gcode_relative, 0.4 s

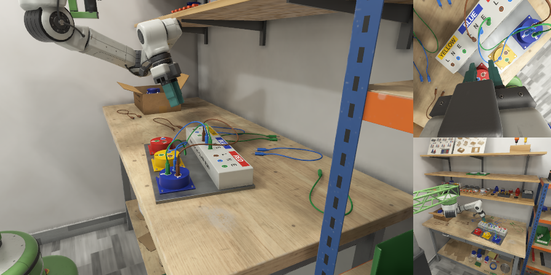R 698 -163 197, 28 -21 -94, -58 -82 1, 29. Base. Camera 549 -1050 387, 25 91 -33, 96 -27 -1

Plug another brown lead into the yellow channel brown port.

G91 G1 X-14.1 Y101.0 Z-27.2 A8.8 B13.1 C27.4 S28.7
